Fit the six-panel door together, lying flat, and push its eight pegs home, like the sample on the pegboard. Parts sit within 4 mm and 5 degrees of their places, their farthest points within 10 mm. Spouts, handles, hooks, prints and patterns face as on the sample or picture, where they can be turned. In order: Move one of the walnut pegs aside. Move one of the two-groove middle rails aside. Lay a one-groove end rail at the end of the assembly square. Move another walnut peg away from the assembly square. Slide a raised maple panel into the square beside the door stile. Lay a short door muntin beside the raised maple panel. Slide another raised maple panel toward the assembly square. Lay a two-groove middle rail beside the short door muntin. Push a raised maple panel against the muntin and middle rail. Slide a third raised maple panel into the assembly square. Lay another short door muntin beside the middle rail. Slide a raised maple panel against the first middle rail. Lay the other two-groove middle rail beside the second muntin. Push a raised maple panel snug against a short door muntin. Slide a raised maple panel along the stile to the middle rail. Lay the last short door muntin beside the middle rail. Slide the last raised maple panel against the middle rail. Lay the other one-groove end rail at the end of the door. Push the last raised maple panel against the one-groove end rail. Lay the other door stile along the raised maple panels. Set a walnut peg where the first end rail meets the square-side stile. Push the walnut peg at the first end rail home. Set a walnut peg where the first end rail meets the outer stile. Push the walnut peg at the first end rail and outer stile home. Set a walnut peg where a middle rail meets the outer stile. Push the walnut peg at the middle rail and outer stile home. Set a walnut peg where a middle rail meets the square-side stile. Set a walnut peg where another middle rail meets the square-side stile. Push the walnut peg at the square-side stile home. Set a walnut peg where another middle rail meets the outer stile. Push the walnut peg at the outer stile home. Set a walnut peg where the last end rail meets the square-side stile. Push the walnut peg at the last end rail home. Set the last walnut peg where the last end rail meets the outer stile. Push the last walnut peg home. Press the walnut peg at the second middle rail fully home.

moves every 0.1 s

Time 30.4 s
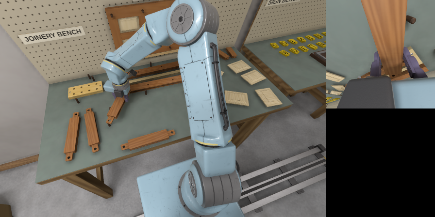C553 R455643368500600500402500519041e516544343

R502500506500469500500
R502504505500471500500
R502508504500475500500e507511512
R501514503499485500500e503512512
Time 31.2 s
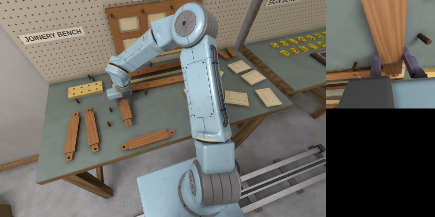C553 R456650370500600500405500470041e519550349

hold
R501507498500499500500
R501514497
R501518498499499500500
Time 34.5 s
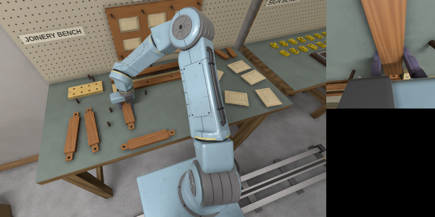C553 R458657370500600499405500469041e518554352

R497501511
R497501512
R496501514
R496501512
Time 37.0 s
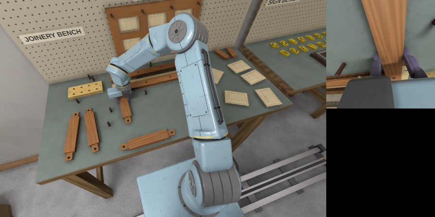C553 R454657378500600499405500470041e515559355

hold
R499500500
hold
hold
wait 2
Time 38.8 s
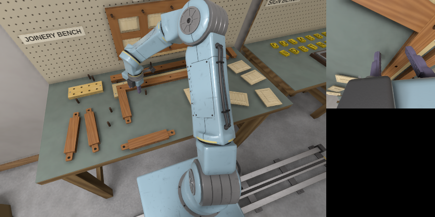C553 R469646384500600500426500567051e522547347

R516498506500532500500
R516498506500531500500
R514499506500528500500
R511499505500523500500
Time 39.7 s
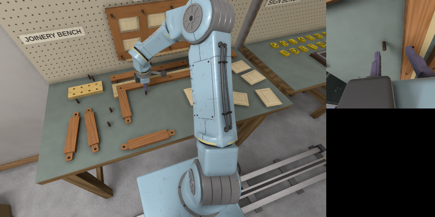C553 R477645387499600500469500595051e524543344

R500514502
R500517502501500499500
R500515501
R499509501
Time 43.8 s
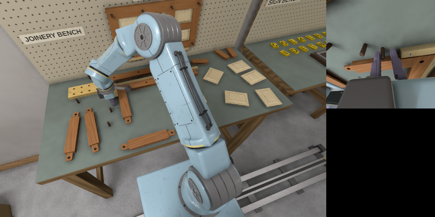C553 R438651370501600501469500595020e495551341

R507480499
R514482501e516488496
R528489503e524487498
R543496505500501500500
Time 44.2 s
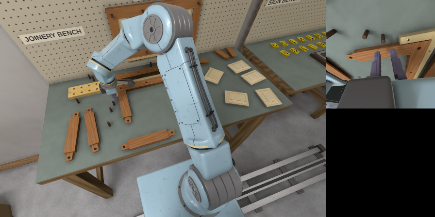C553 R445644370501600501469499595020e502545339

R552500506
R557500507500501500500
R558500507
R558500507500501500500
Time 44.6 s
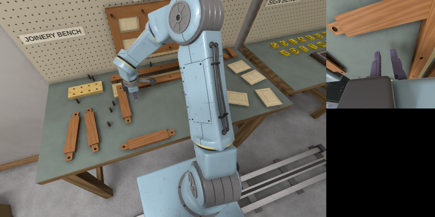C553 R466644373501600501470499596020e517538337

R558500507
R559500507499501500500
R558500507
R558500507500501500500
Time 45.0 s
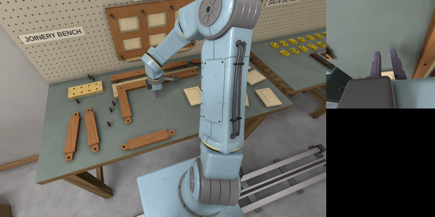C553 R491644375501600501472500596020e532534334

R559500507
R558500507500501500500
R558500507
R559500507e536501492
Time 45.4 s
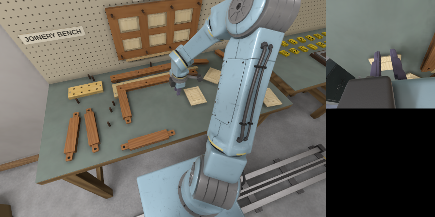C553 R521644379501600501473499596020e547533330

R557500507500501500500e535503493
R557501507e532504493
R554505507e529506496
R548509506e526509500
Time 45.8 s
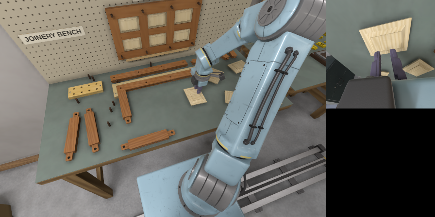C553 R545645381501600501474500597020e561534327

R535511505500500500500e519508502
R521510503
R510506501
hold
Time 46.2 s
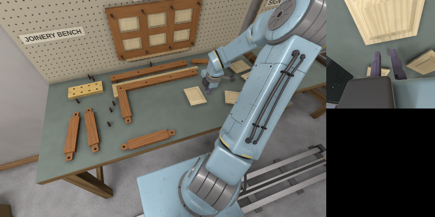C553 R556649383501600501474500597020e567538328

hold
hold
R499507500500500500528
R499514500
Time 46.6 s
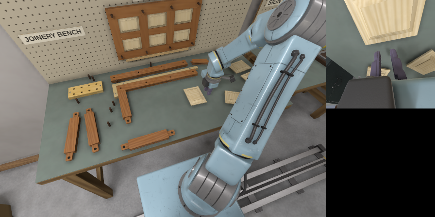C553 R556649383501600501474499597020e567538329

R500517500
R499516499
R494510498
R489504497
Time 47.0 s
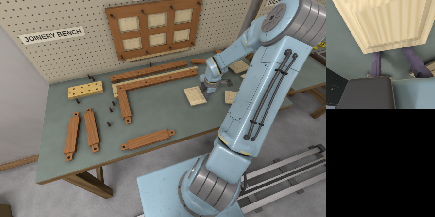C553 R555656382501600500474500597048e567541333

R488500498500496500500
R489500501500491500500
R487500502500487500500
R485500501500485500500
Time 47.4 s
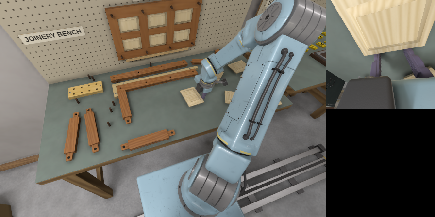C553 R550656382501600501463500593048e565541334

R484500500500484500500
R484500500500484500500
R487500499500487500500
R490500498500491500500
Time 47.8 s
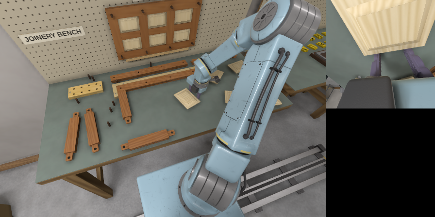C553 R543656382501600501443500582048e563541335

R492500497500493500500
R492500496500495500500
R492500495500497500500
R492500494500498500500
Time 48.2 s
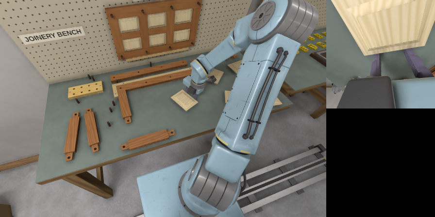C553 R540656381501600501436500577048e561541335

R491500493
R492500493
R495500496
hold
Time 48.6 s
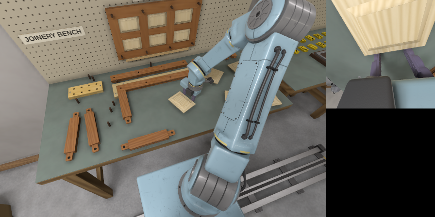C553 R537656378501600501436500576048e559540335

R500500500
hold
R500498500
R501490501
R502482501500501500500
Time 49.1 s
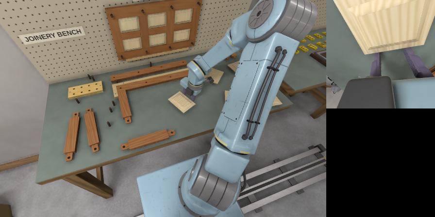C553 R537654378501600501436500576048e560539334

R500481497500508500500
R498485493500516500500
R496492488500524500500
R495497485500530500500
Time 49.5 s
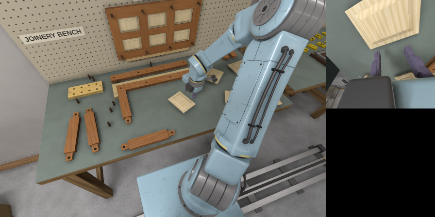C553 R536648375501600501454500589048e557534328

R495500484500533500500
R495501484500533500500
R495501484500533501500
R495501483500533500500
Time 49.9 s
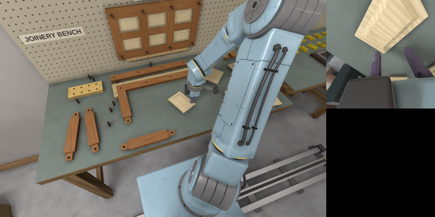C553 R534648368500600501503499600048e550530325

R495501483500533500500
R494501484500533500500
R495500484500533500500
R495500485500532500500
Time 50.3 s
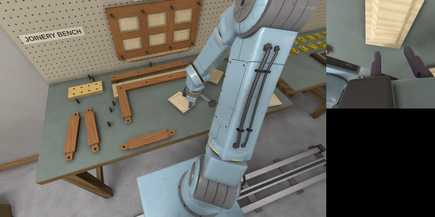C553 R531648361500600501551499586048e543527321

R496501487500528500500
R497501489500522500500
R498500494500512500500
R499500498
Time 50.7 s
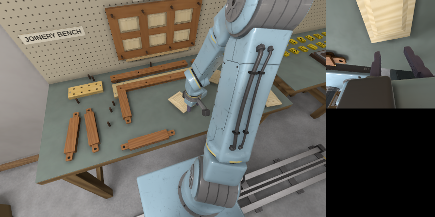C553 R530649357500600501575499566048e539525319

hold
hold
R500507501500500500500
R500514502
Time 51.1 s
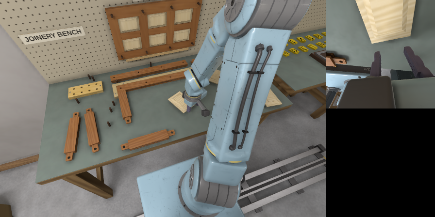C553 R530650357500600501576499565048e539526321

R499517502
R499516501
R497510504
R494503507
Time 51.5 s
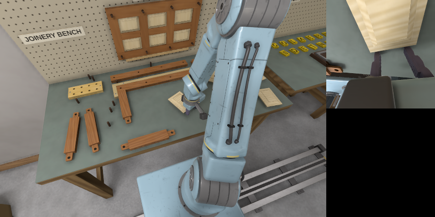C553 R529656358500600501576499565048e537530327

R492500510500498500500
R491500513500496500500
R491500515500495500500
R491500515500493500500
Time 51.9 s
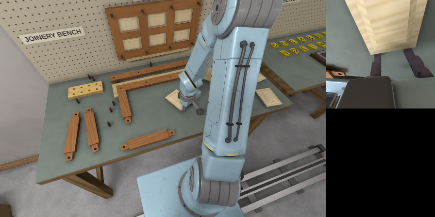C553 R525656363500600501573499568048e536531330

R493500514500493500500
R493500513500492500500
R492500515500488500500
R490500520500484500500
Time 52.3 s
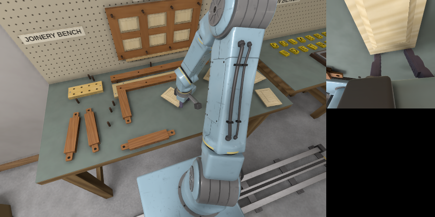C553 R522656370500600501563499578048e536534333

R488500522500481500500
R486500522500479500500
R486500520500479500500
R486500518500480500500
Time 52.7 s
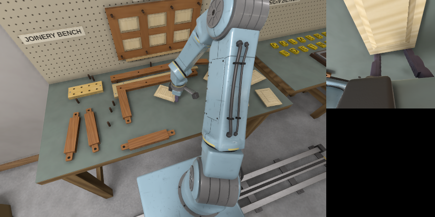C553 R516656379501600500536499593048e537538338

R485500516500481500500
R483500514500482500500
R481500513500482500500
R479500511500482500500
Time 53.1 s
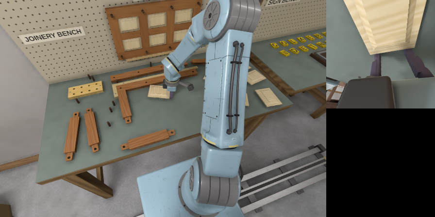C553 R509656385501600500508500600048e536541342

R474500509500482500500
R469500508500481500500
R465500505500482500500
R465500501500485500500
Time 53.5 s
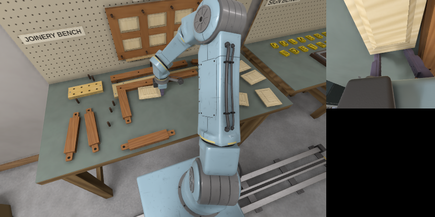C553 R496656389501600500480500598048e531545346

R469500498500490501500e488506505
R474500496500494501500e490505504
R481500495500497500500
R484500496
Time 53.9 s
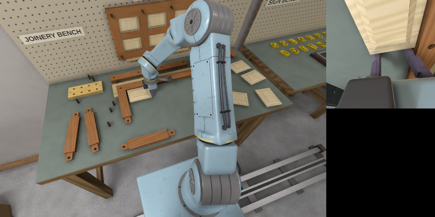C553 R485656388500600500470500595048e525547348

R491500498
hold
hold
R501493500
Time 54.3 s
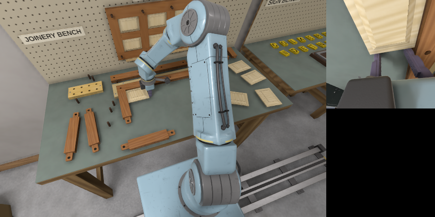C553 R482656387501600500469500595048e524547348

R502485500
R502475500
R501469500
R499472500
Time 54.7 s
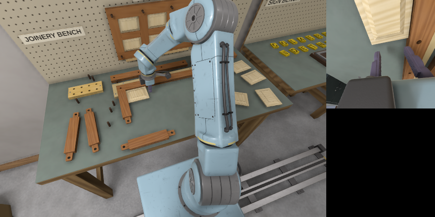C553 R483646387501600501469500595048e526542343

R498481499
R498491500
hold
R500500500
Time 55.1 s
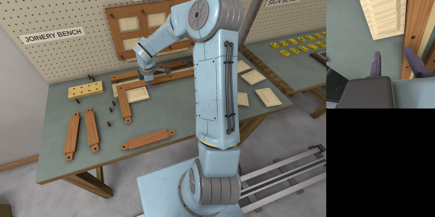C553 R482641387500600500469500595048e527540341

hold
B500499500
B500493500
B500482500
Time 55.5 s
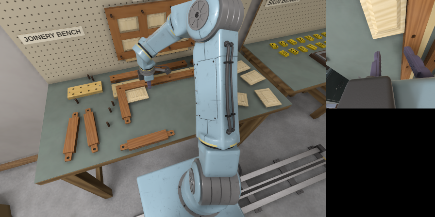C553 R482641387501600500469500595048e526540340

B500470500
B500458500
B500449500
B500443500
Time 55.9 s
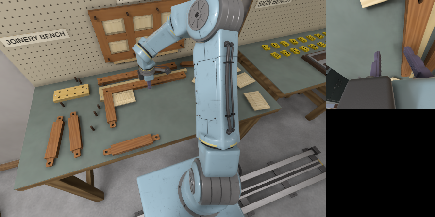C553 R482641387501600500469500595048e527540341

B500440500
B500440500
B500443500
B500448500
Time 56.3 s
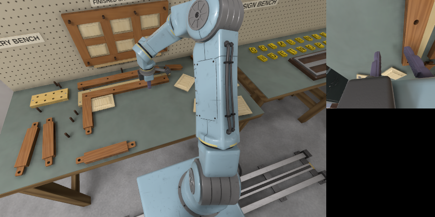C553 R482641387500600500469500595048e524540340

B500456500
B500466500
B500478500
R499500500 B500490500
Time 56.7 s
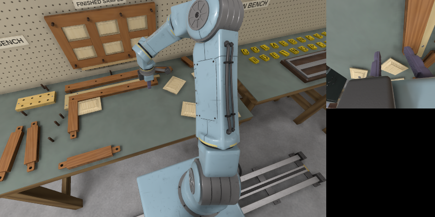C553 R482641387500600500469500595048e526540340

hold
hold
hold
hold
hold
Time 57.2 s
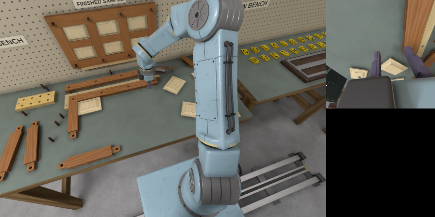C553 R482641387501600500469500595048e527540341

R504501509500502500500
R508503520500504500500
R514505535500506500500
R518506547500509500500
